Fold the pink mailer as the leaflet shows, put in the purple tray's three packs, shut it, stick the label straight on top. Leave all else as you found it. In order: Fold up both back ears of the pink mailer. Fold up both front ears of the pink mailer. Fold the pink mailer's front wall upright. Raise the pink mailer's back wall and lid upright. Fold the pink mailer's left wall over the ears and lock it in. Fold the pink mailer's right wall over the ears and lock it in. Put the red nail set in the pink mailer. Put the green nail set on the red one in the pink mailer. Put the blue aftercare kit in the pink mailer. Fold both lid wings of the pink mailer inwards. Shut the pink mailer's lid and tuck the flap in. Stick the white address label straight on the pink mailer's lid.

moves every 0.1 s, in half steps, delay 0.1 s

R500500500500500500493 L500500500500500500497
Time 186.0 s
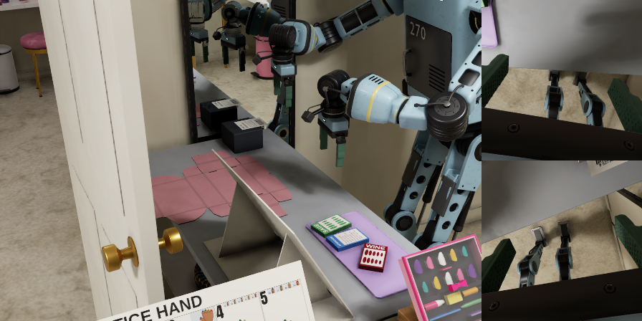C526 R528672714500600501475499597110e571635774 L557684630500600500476500597110e620638586

R490486483502490499500 L494490501499510498500
R475462459505476497486 L487476501497524495496
R465446442505466497500 L481466502498532493500
R462444437505464497493 L480466499498536493497
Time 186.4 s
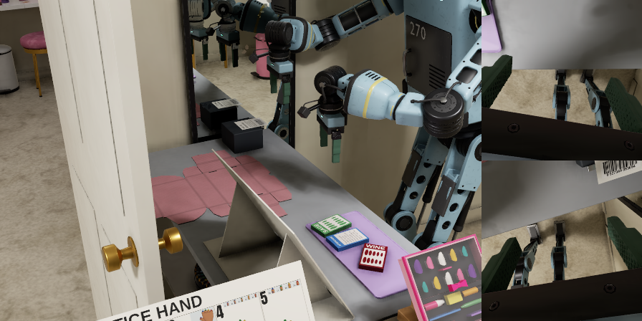C526 R524667708501600503464498593095e568632769 L555681630502600499487501599103e618636587

R461444439507464498500 L479466501496536493500
R463444442507464498494 L479464501496534493497
R470454456507464498500 L479464503496534493500
R478472482507464498495 L479464501496536493496
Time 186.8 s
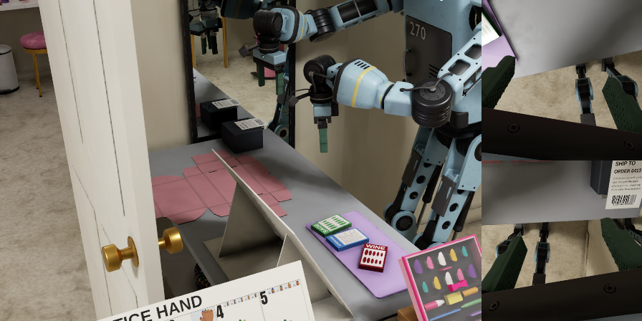C526 R516655695502600508440495580082e561619752 L550673630506600495514504599097e611630590

R484486500505464497500 L479464501496536493500
R485488504505464497495 L479464503498534493497
R485486504507464498500 L479464501498534493500
R485488503507464498494 L480464499496536493494
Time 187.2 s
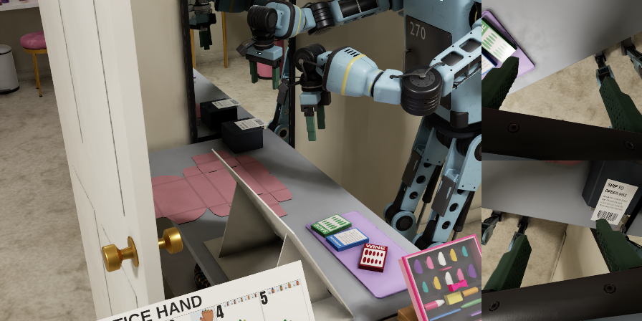C526 R512652695502599513421494561072e559612745 L546666631510599490540505592090e605623594

R485488503507464498500 L480464499495536495500
R485488504507464498495 L477464501495536495489
R483486504505464497500 L477464501496534493500
R483488502505464495494 L479464501496534493489
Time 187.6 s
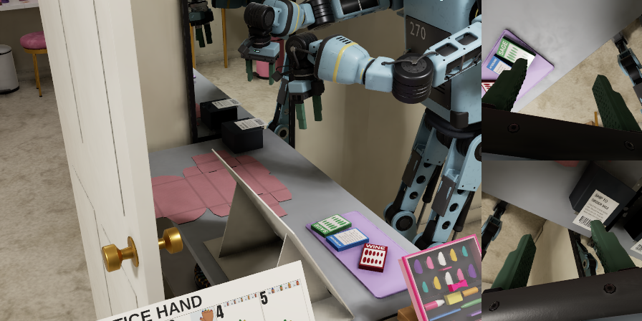C526 R508649695500598519407493537061e559607742 L541658631511598484563506577073e600616597

R483488502507464498500 L479464501498536493500
R485488503507464498495 L477464501498536493489
R483486504507464498500 L477464501496534493500
R483486504507464498495 L477464501495534495490
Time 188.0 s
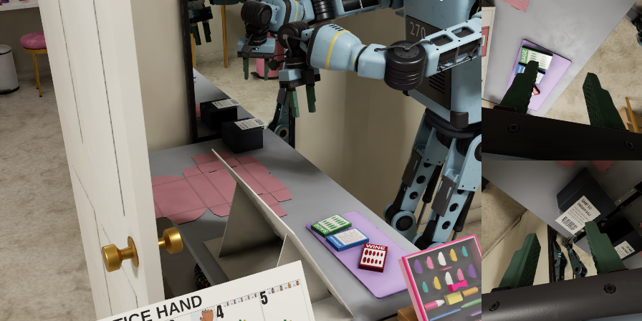C526 R505646696497597523401495510050e559603739 L536650631511597479582503558051e595609602

R483486504507464498500 L477464501495536495500
R483488502505464497494 L477464501496536493500
R483488502505464497500 L484472500497526495500
R483486502507464498500 L494488501499512498500
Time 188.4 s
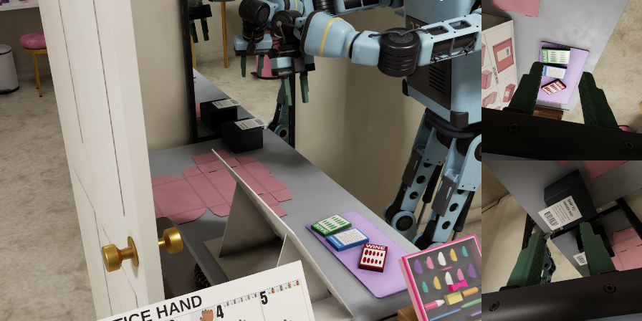C526 R500643697493596526402498479040e559599736 L531642631510596472594500533040e592601608

R487490501505474497500
R496496501502488499500
hold
hold
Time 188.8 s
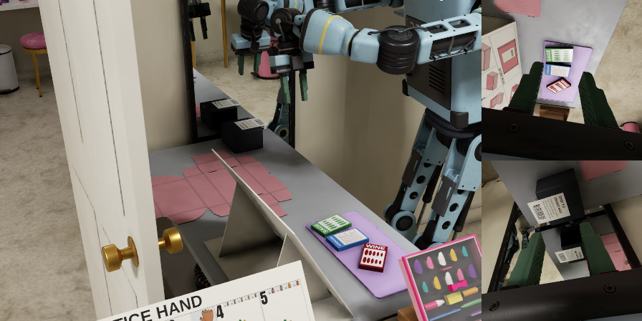C526 R499642697491596528406500467040e559597735 L531642631510596472595500532040e592601608

hold
R500510498 L500508500
R500526498500500498500e489530503 L500526500500500498500e491530494
R500544500501500496500e474558512 L500542500501500496500e484546482
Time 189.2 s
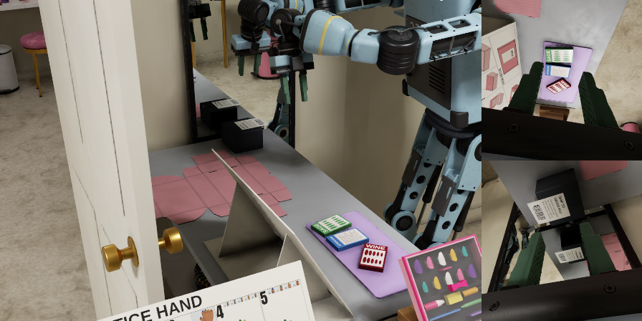C526 R499643697490596528405500467040e559598735 L531643631509596472595500532040e592601608

R498556501501502496500e464580520 L500554500e477550470
R496548501e466580523 L496546499500500500500e477540466
R500548500500500500500e471572520 L500548500e480540471
R500540502e472556520 L502542500e482538473
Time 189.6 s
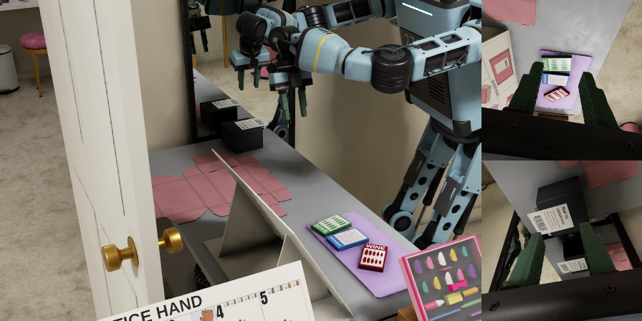C526 R499656697493596528405503468040e553613738 L531655631512595473595498532040e588611603

R500534500e472544520 L500534500e483536477
R500536500e474540521 L498536500e484538480
R500536500500500502500e477538517 L500536500e486538482
R500534500e480534516 L500534500e489536485
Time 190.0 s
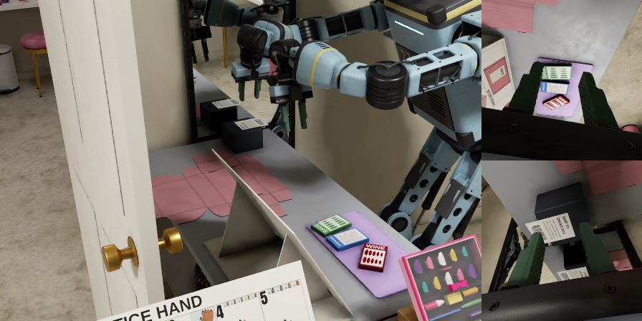C526 R499664697493596528405502468040e548624742 L531664631511596473595498532040e584620598

R500534500e483532512 L500534500e491536487
R500532500e486532509 L500534500500498502500e491536487
R500532500e486534509 L500534500e492536490
R500534500e487536509 L500536500e492536490
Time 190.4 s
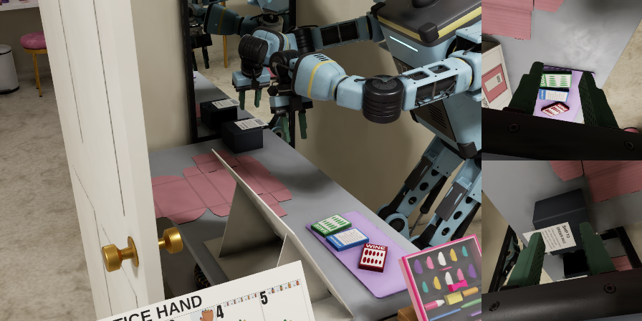C526 R499672697492596528405502468040e544632746 L531672631511596473595499533040e582628595

R500536500500500502500e488538507 L498536500e492538492
R498538500e490540506 L498536500e494540492
R498534500e491536504 L500534500500500502500e496536493
R500532500e493534504 L500534500e496536493
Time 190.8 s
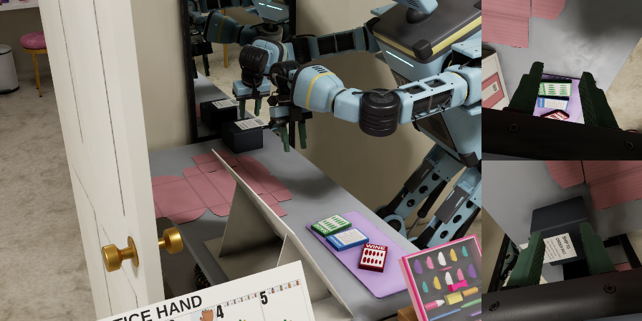C526 R499680697491596528405501468040e541640747 L531679631511596472594499533040e580636593

R500524500500500502500e493530504 L500526500e495532495
R500514502e495522503 L500514500e497522497
Re497508503
L498500500
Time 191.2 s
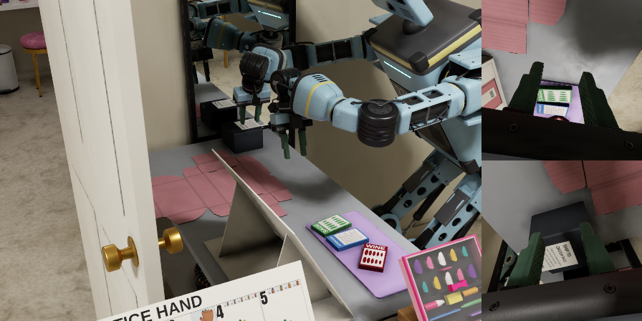C526 R499684697491596527405500468040e540646748 L531684631510596472595500533040e579643592

hold
hold
hold
R500502498 B502500501
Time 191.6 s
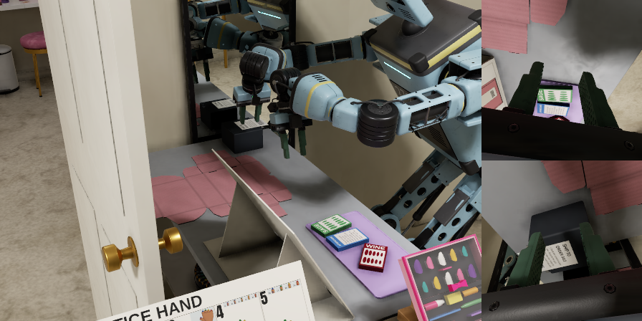C526 R499684697491596527405500468040e540646748 L531684631510596472595500533040e579643592

B511500504
B527501509
L494504499500500500500 B542501513
R490508498 B551501516
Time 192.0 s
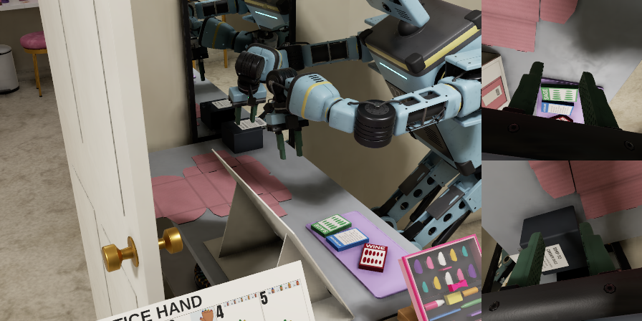C526 R493683693490596527406499466040e534646745 L526683627510596472594500534040e575643590

B553502518
B549502516
B538501513
B523500508
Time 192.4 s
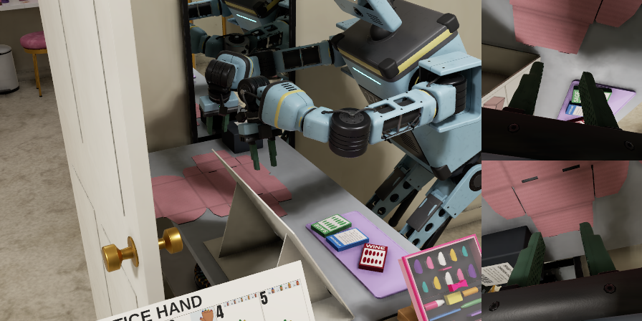C526 R469684677489596527408500461040e506646731 L506684613512596473592500539040e557643578

L505498504
hold
hold
hold
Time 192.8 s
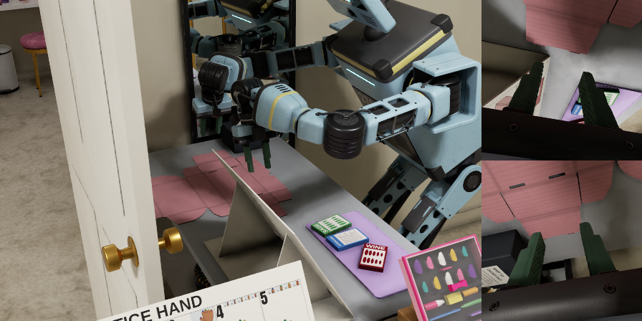C526 R468683676488596527408500461040e504646730 L505684612512596473592500540040e556643577

hold
hold
hold
R472506516500500500487e497484510 L474506483500500500486e496480505
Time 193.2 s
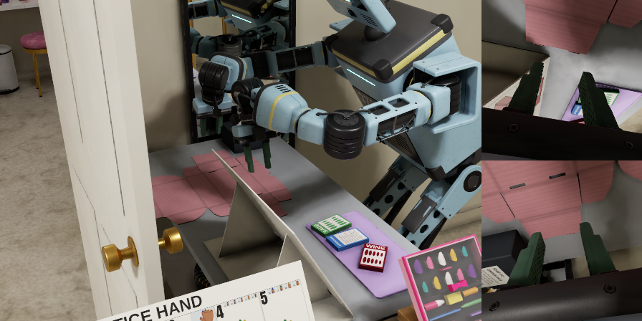C526 R468684676489596527408500461040e505646730 L505684612512596473592500540040e556643577

R443514532500500500474e495468515 L445514468500500500473e489464513
R430516540e496462513 L433516461e484460522
R430514540500500500483e499474504 L435514462500500500480e482474530
R431512538 L435512460e484490537
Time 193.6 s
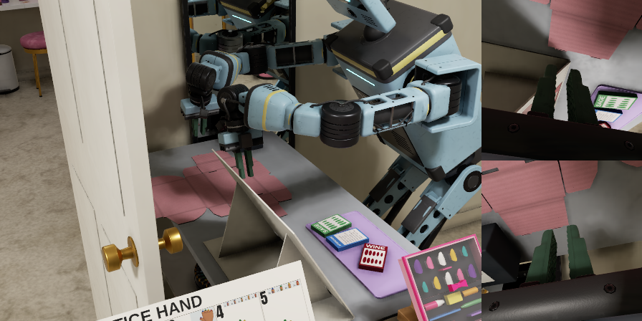C526 R456687682489596527408500461007e504641732 L494687606512595473592500540007e554638580

R438514535 L438514463e479500546
R462510521 L463512477
R487504508 L488506492
hold
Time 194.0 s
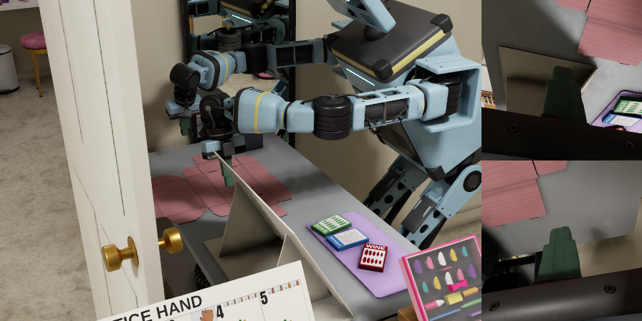C526 R445689689489596527408501461000e504639730 L484689600512596473592499540000e550636588

hold
hold
hold
hold
Re499480502
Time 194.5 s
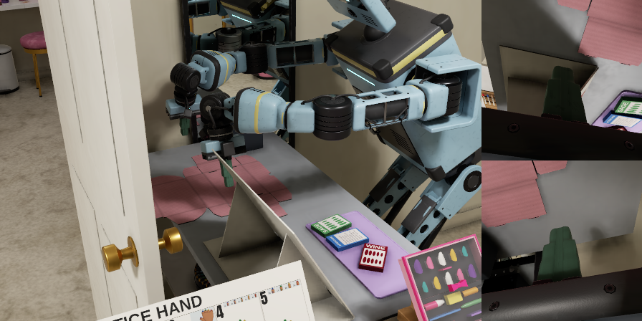C526 R445689688489596527408500461000e504639730 L484689599512596473592500540000e550636588

R499498497e502464501
Re503462499
Re501468496
Re503466497
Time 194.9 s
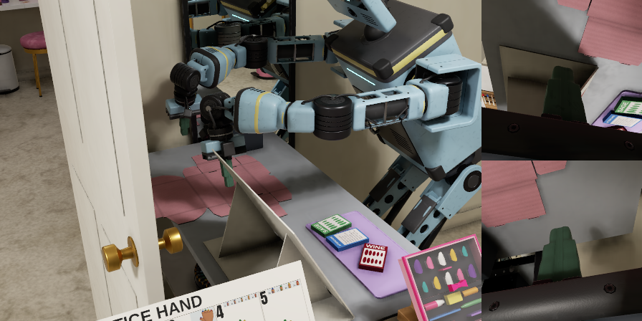C526 R445689688489596527408500461000e504634730 L484689599512596473592500540000e550636588

Re504468495
R501498498e506468496
Re507466492
R500500500500498500500e505468491
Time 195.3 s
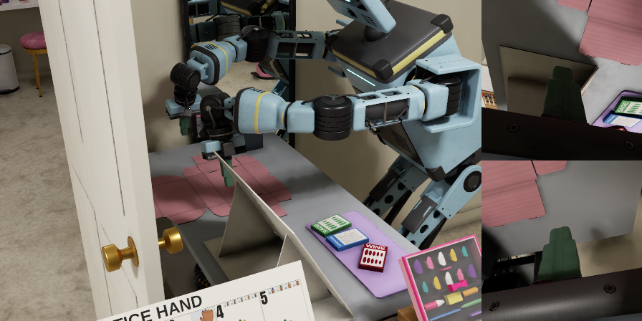C526 R446689688489596527408501461000e505625728 L484689599512596473592500540000e550637588

Re508468488 Le500498500
R503504499500500500500e506472481
Re510468482
Re510472482
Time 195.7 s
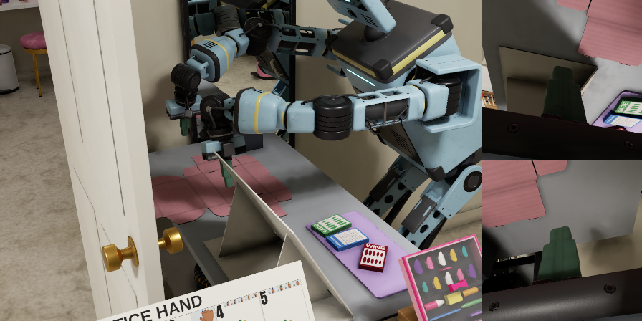C526 R445689688488596527408500461000e506620726 L484689599512596473592500540000e550637588

R500500500e511476480
Re512476477
Re511478474
hold
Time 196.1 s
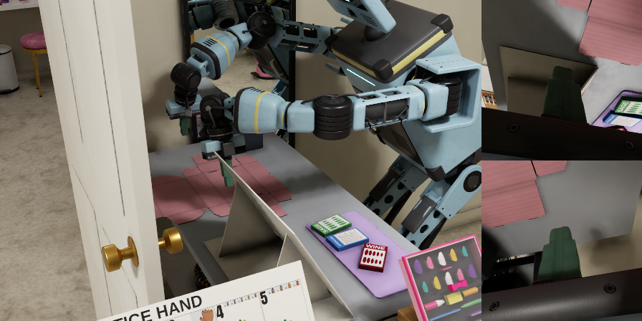C526 R445689688489596527408500461000e508614721 L484689599512596473592500540000e550636588

hold
hold
R500506500 L499506502
R500534500 L499532504
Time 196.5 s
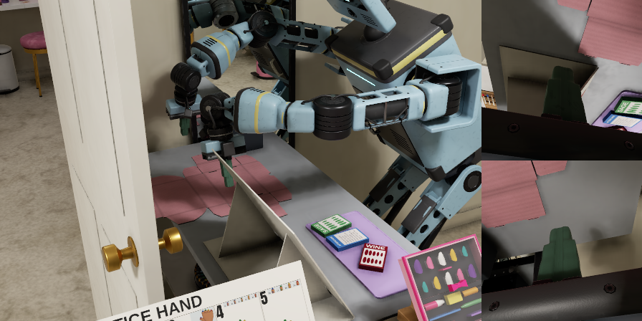C526 R445689688489596527408500461000e509613719 L484689599512596473592500540000e550636588

R499566502 L496562505
R499582502 L496576507
R501582503 L497576510
R502580501 L498576506
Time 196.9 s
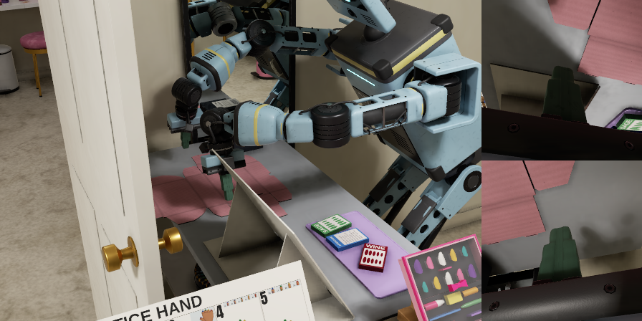C526 R445703689489596527408500461000e508620719 L483702601512596473592500540000e549642590

R502576501 L499574504
R500556500 L499556502
R500532500 L500530500
R500512500 L500512500
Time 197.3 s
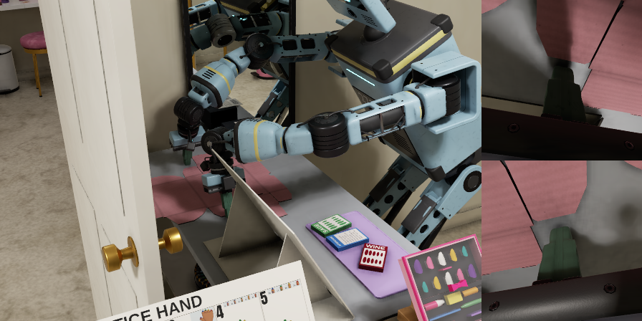C526 R446716689489596527408500461000e506630718 L483715601512596473592500540000e549651593

hold
hold
R502504492 L498506506
R507504484 L495504515502502501500
R510504476 L491504522
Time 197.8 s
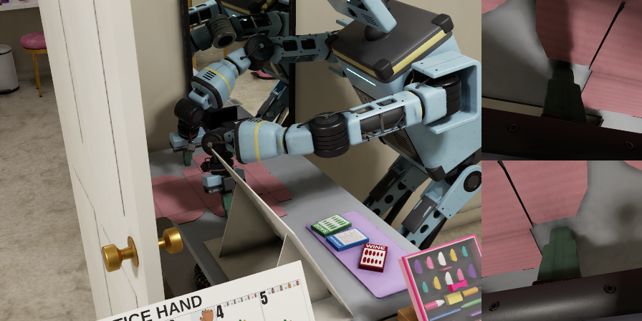C526 R446717689488596527408500461000e507631717 L483715601512595473592500540000e549651594

R509504478 L490502524502502501500
R507500485 L494498519
R506492489 L494492517
R509490486498494499500 L509488518502498501500
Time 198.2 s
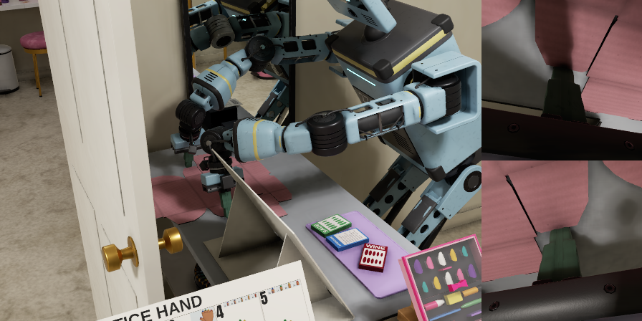C526 R447717686488595528408500461000e507632715 L482715604512595472592500540000e548651596

R514492482498488499500 L532490523504492501500
R519496479496484499500 L549496524504486501500
R520500477497482497500 L555498526504484501500
R522502463497484497500 L551498510504486501500
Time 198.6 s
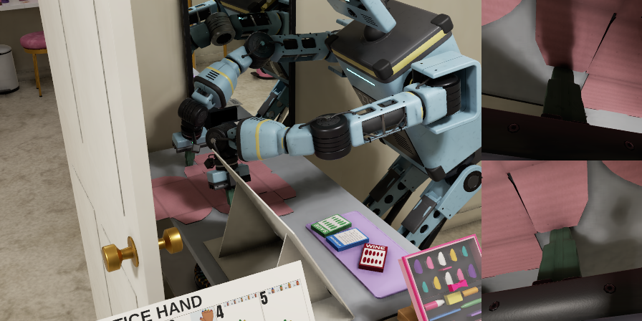C526 R448715685486595528411500455000e507628717 L488714605514595472589500545000e550651590

R527500435496488499500 L547500478504490501500
R523500436496490499500 L540502460506492502500
R509504471 L527502469
R497510501 L514504483
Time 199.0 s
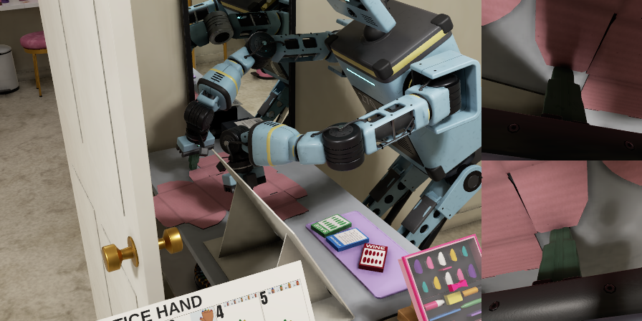C526 R452715677483595526415500447000e508629712 L499715601515595474585501553000e557653578

R492512510 L504510493
R497510503 L501510498
L501506498
hold
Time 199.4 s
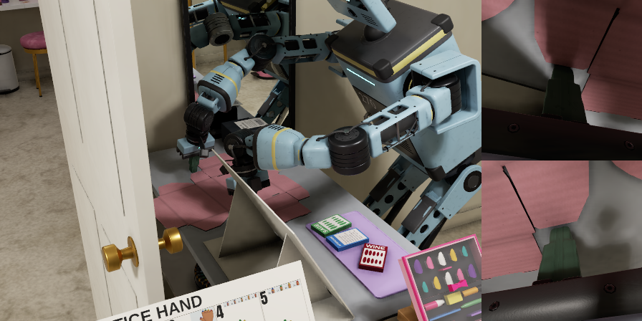C526 R451717677484595525416500446000e508630713 L500715599515596475585500553000e559654575

hold
R501506498 L499506502
R504506493 L496504507
R508504488 L492504512
R509504484 L491504516
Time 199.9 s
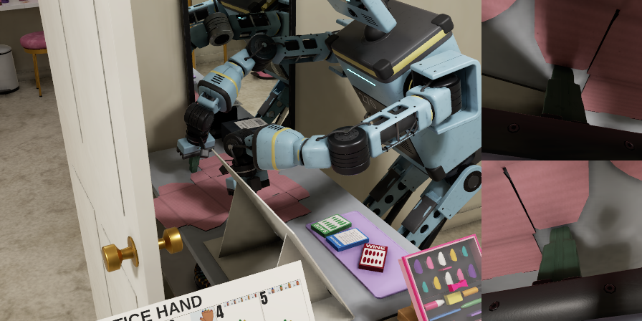C526 R452717676483595525416500446000e508630713 L500715599515596475585500553000e558654576

R509500486 L491500516
R508496488 L494496513
R509490486 L494488513
R509484484 L494482513
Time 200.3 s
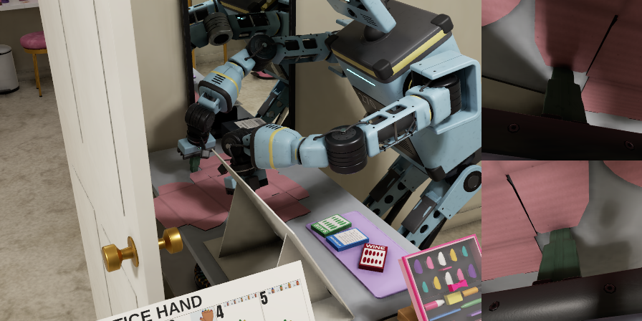C526 R452716676483595526416500446000e508630712 L499715600516595474584500553000e557654577

R512480483495498496500 L493478516505502504500
R513478481490498492500 L490476518510502508500
R516478478485500489500 L489476522514502509500
R517480474485500489500 L486476525516500509500
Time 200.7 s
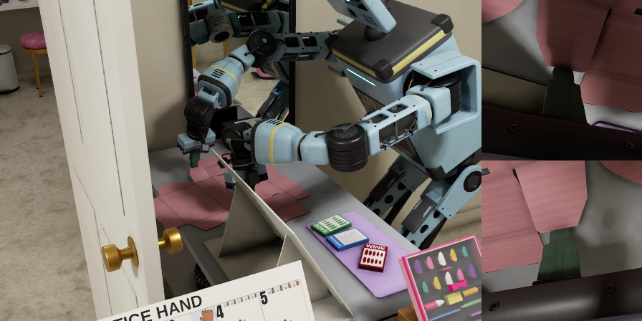C526 R453711675485596523416500447000e508627714 L499711601514596477585500553000e558652576

R521484469485498489500 L481478532518500510500
R524488464481498487500 L477484539519502513500
R529494455481498487500 L472492546519502513500
R533500450483500488500 L469498551519500513500
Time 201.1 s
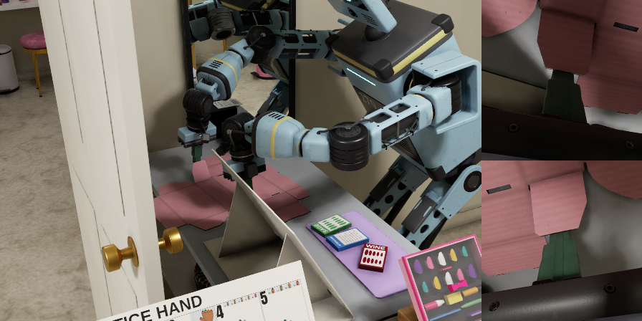C526 R456707670492599512416500446000e507624717 L496705606507599487585500553000e558651575

R536504447481500487500 L468504555520500511500
R534512446481500487500 L465512556519500513500
R531524451481500487500 L469524551519500513500
R526534458483500488500 L474534542517500512500
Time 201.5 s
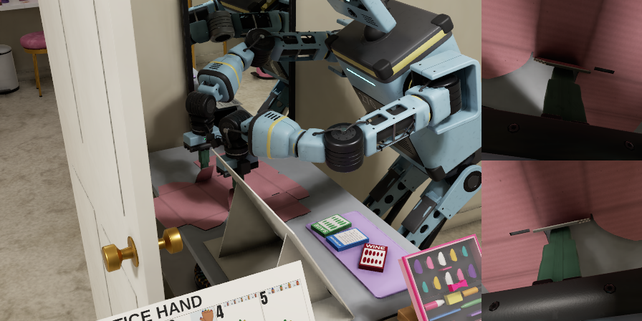C526 R463709658500600499416500446000e507627716 L489707618499600501585500553000e556653579

R518536470486500491500 L481536527514500509500
R510532482489500494500 L491532516509500505500
R504522493 L496522507505500504500
L499510502
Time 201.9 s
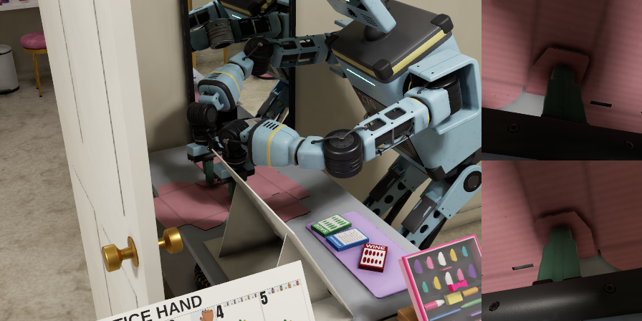C526 R467716653506599490416500446000e507634716 L485714623494599510585500553000e556659581

R500508500 L500508500
hold
hold
R503484497 L499484504
R506444494 L496444507
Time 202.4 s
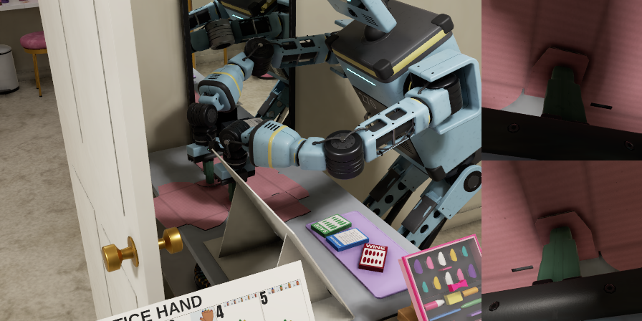C526 R467715653506599490416500446000e507634716 L485714623493599510585500553000e557659581

R514420502504500501500 L506420513498500499500
R528434524509500505500 L532434517496500499500
R541464547516500509500 L560466517493500496500
R549488569521500513500 L584490515492500493500
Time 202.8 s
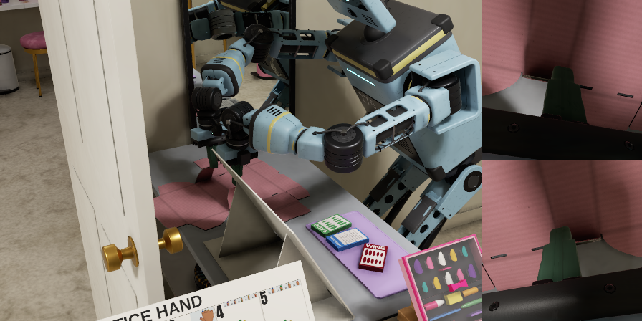C526 R471702655503600494416500446000e506625720 L489700626494599508585501553000e556654579

R544506584523500514500 L596506504489500490500
R530514596525500514500 L601514487485500489500
R519516603526500517500 L600518476481500487500
R517516604528500518500 L604520471480500485500
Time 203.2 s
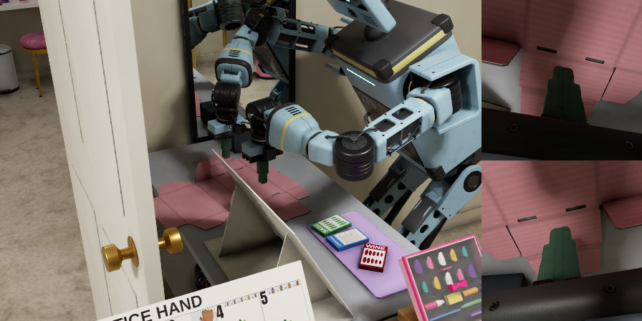C526 R480703674492599511416500446000e507614731 L510702626500600498585501553000e562656572

R522520600525500514500 L602522478480500485500
R530526594522500511500 L600526489478500484500
R535538581514500509500 L589536497478500484500
R532552563507500504500 L572552505482500486500
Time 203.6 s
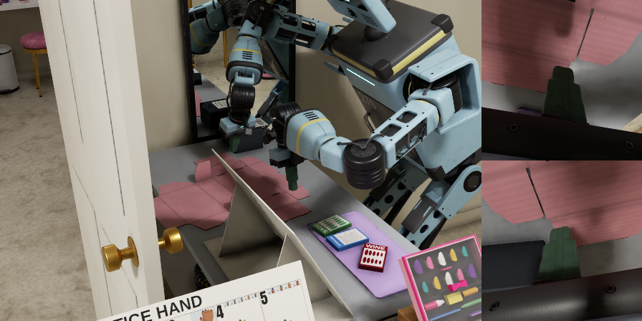C526 R486708695482595527416500446000e508609739 L531707622510598483585501553000e567659566

R522552541501500498500 L549554505487500489500
R510538516495500496500 L520538502
R503520505495500496500 L504518501
L500508500
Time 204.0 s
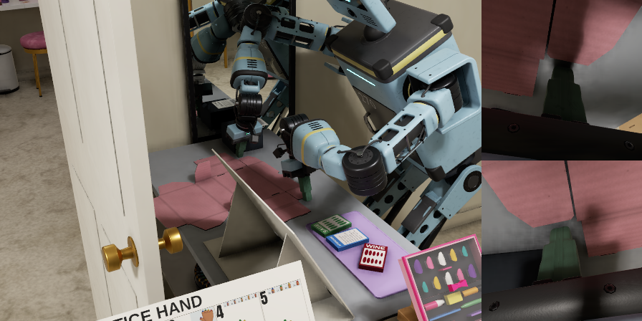C526 R490717702482595527416499446000e507612743 L540715623515596475585500553000e568664568

hold
hold
Re501496490
Re506480475
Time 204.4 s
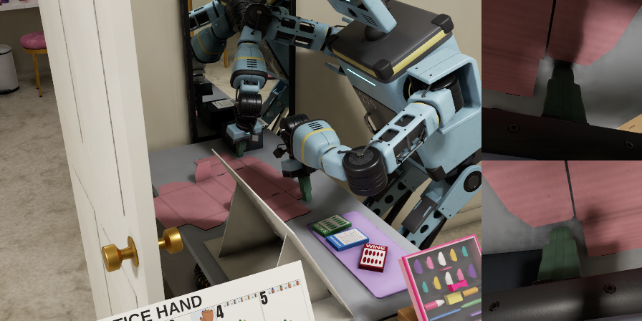C526 R490717702483595526416500446000e507612744 L540715623515596475585500553000e568664568

R502508501e507476465
Re505484472
hold
hold
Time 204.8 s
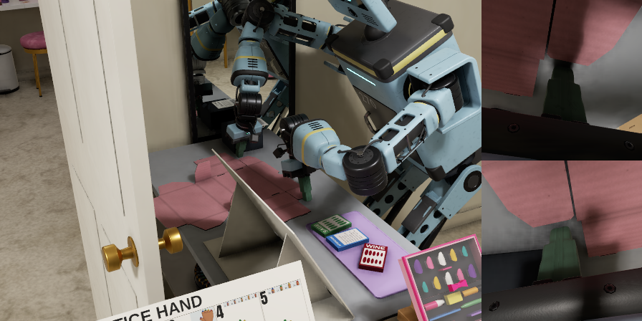C526 R490717702483595526416499446000e508607739 L540715623515596475585500553000e568664568

hold
R508508496 L498506508
R518506491497500497500 L494506519
R521506486 L490504524
R517504487 L490504524
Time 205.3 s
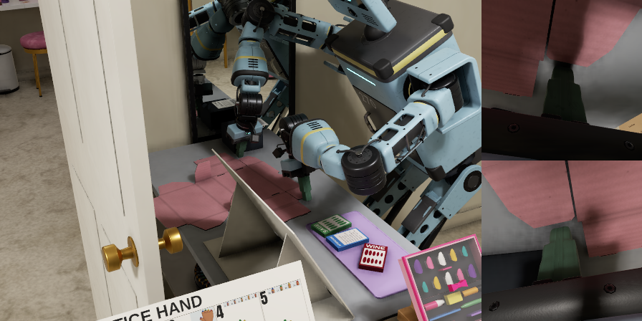C526 R491717702483595526416499446000e508607739 L539715623516595474585500553000e567664570

R510500489 L493500516
R510496489 L494496513
R509488486497500497500 L492488512
R509482486 L492480512
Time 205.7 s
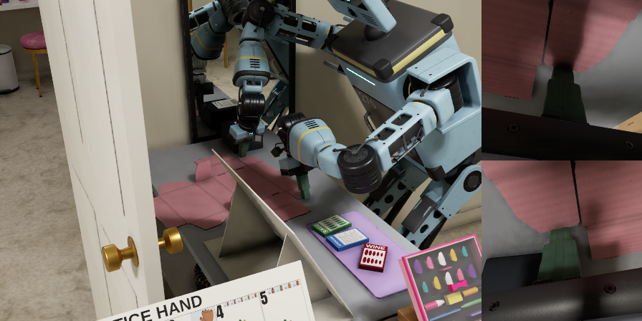C526 R492716701483595527415500447000e509606738 L539715625517595473585500553000e565664572

R510478482495500496500 L491476516507500504500
R511476478493498496500 L489476520510500508500
R514476475491498495500 L486476523514500509500
R518478472 L483476526518502510500
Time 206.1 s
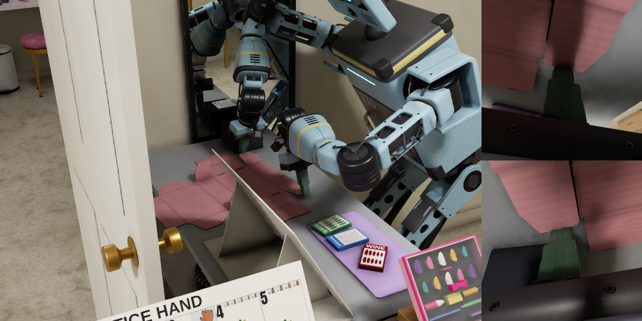C526 R493711701483595526415500447000e510604740 L538710626515596475585500553000e565662571

R521480467492498493500 L479480533521502513500
R523484463492498493500 L475488538523500514500
R530494453492498493500 L471496545527500515500
R534502446492500493500 L467500548528500518500
